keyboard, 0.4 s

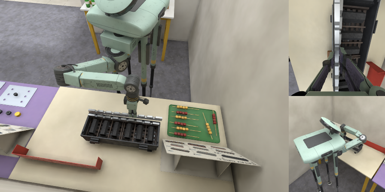R -49 799 411, -2 99 -14, -11 -14 -98, 12. Base. Camera 985, 2 83 56, 100 -2 0

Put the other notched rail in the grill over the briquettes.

> a21 f12 s91 i6 e1 l1 x12
